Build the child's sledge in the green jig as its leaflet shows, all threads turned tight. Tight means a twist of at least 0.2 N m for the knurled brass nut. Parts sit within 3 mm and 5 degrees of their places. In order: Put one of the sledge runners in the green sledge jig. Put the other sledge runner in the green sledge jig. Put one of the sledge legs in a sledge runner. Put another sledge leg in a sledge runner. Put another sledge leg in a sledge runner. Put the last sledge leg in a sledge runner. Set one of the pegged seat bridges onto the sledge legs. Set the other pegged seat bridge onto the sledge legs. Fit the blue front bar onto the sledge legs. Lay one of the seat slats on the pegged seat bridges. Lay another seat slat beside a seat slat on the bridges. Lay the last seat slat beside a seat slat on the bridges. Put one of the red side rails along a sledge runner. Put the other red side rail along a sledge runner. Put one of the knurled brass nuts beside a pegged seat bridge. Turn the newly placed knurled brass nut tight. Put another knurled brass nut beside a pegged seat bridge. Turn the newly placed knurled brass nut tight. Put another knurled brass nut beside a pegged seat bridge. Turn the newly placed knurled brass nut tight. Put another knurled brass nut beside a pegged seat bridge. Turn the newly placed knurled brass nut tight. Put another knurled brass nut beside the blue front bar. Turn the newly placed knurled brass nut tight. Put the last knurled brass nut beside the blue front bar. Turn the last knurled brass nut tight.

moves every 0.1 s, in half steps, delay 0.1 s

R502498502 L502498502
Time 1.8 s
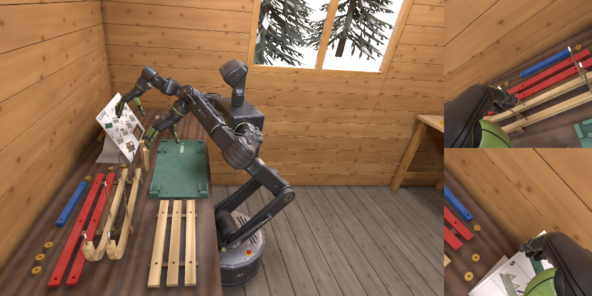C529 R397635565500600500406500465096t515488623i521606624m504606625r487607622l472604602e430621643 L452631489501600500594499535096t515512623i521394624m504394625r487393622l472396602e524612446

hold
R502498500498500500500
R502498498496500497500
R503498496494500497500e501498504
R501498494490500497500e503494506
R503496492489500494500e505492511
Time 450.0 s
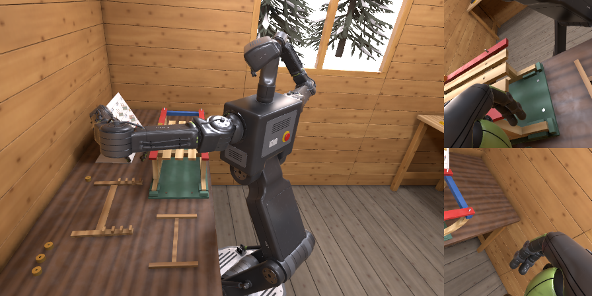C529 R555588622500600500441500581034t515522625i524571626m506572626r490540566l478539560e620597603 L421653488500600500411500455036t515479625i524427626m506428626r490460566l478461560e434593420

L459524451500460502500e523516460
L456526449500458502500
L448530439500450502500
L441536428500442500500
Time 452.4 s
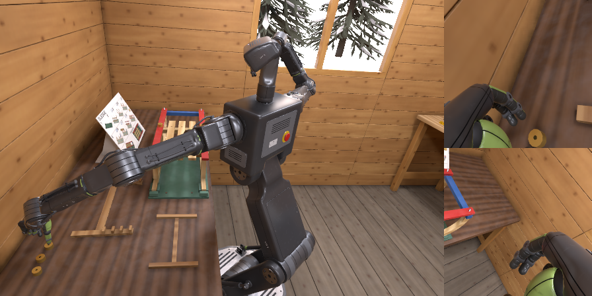C529 R555588622500600500441500581034t515522625i524571626m506572626r490540566l478539560e620597603 L361694419500600500576500435036t515479625i524427626m506428626r490460566l478461560e442608408

hold
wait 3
L504496502
L504496502500498500500
hold
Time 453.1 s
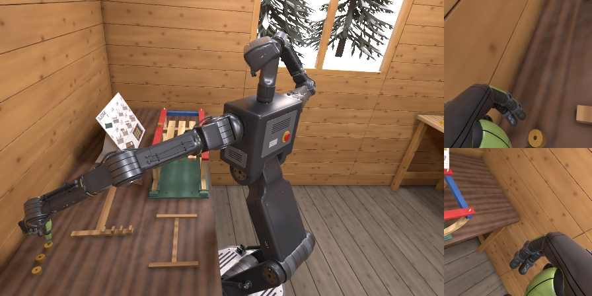C529 R555588622500600500441500581034t515522625i524571626m506572626r490540566l478539560e620597603 L361694419500600500576500435036t515479625i524427626m506428626r490460566l478461560e442608407

L502496502500500500500
hold
L502504502
L500518502500502500500
L500532502
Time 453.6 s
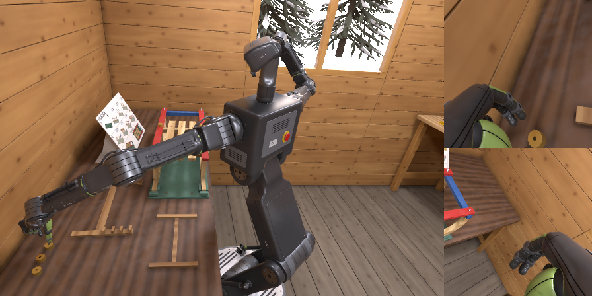C529 R555588622500600500441500581034t515522625i524571626m506572626r490540566l478539560e620597603 L361694419500600500576500436036t515479625i524427626m506428626r490460566l478461560e442608407

L502536500
L502532502
L502528502
L504522500
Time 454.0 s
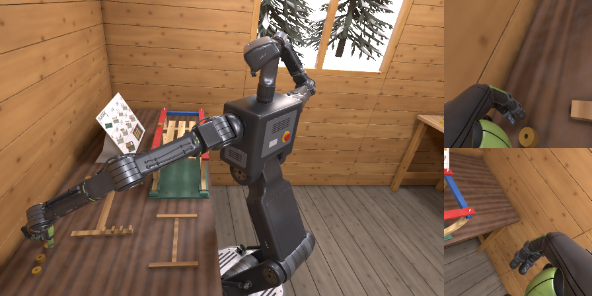C529 R555588622500600500441500581034t515522625i524571626m506572626r490540566l478539560e620597603 L361701420500600500576500435036t515479625i524427626m506428626r490460566l478461560e441615411

L504512498
hold
hold
Lt500495500i500505500m500504500
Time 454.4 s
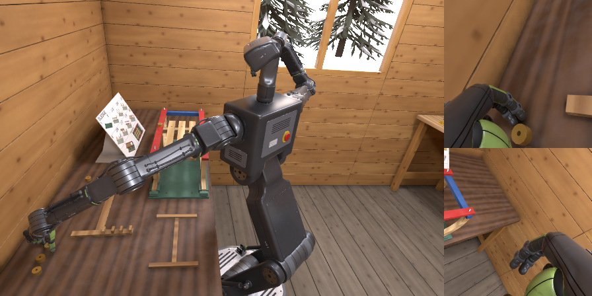C529 R555588622500600500441500581034t515522625i524571626m506572626r490540566l478539560e620597603 L361705420500600500576500435036t515479625i524427626m506428626r490460566l478461560e441619412

Lt500494500i500507500m500506500
Lt500494500i500507500
Lt500495500i500507500m500506500
Lt500495500i500507500m500506500
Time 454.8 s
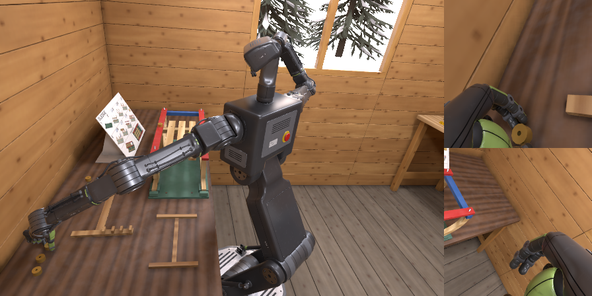C529 R555588622500600500441500581034t515522625i524571626m506572626r490540566l478539560e620597603 L361705420500600500576500435024t515473625i524434626m506433626r490460566l478461560e441619412

Lt500495500i500507500m500506500
Lt500500499i499508499m500500499
Lt500494498i499504498m500503498l501500499
Lt501489497i499504498m500505498r500500498l501500498
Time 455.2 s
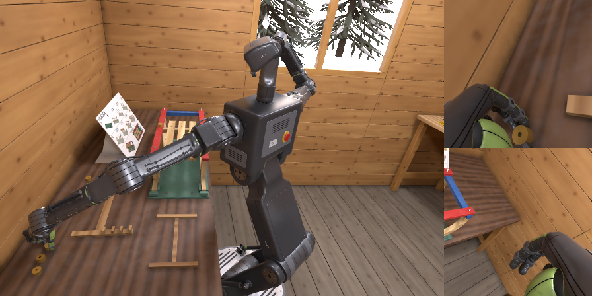C529 R555588622500600500441500581034t515522625i524571626m506572626r490540566l478539560e620597603 L361705420500600500576500435020t515473625i524441626m506436626r490460566l478461560e441619412

Lt501488497i499502498r500500497l501500497
Li499503499
Li499504499r500500497l500500497
Lm499505498r500500497
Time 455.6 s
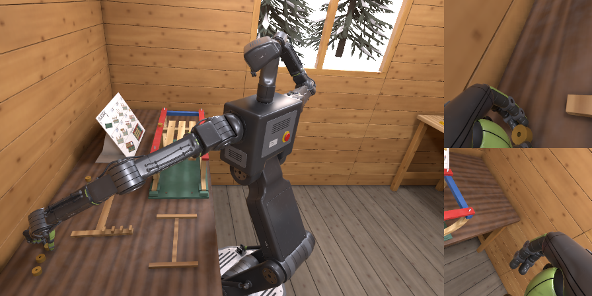C529 R555588622500600500441500581034t515522625i524571626m506572626r490540566l478539560e620597603 L361705420500600500576500435018t515471624i524439626m507436626r490460563l479461557e441619412

hold
Lr500500497l501499498
L502496500m500506498l501499498
L502482500t501489498i499505499r500499497l500499498
